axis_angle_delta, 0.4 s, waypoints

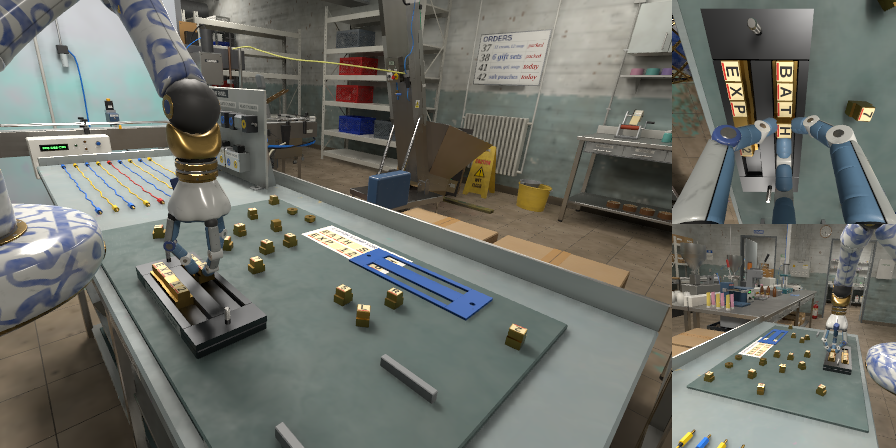R 363 -103 61, -1 2 -100, 88 -47 -2, 15, tips 0 -16 146, 15 8 146, -11 6 145. Base. Camera 178 -646 346, 61 71 -35, 77 -64 4

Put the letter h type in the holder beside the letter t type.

position: 0.0 0.2 -0.9; rotation: 0.94 0.35 0.05 0.2; gripper: 0.0; thumb: 0.0 0.8 -0.4; index: -0.8 -0.8 -0.5; middle: 0.3 -0.2 -0.2
base: 0.0 0.0 0.0
